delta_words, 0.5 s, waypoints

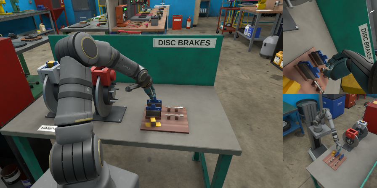R 43 473 779, 34 94 -4, 13 0 99, 9, tips 13 29 103, 18 50 104, 4 53 105. Base. Camera 1350, -2 50 87, 100 3 0

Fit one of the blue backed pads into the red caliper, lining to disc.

R left 1 down 8 cw 1 open 9t499494502i500505501m500502501 B500500500
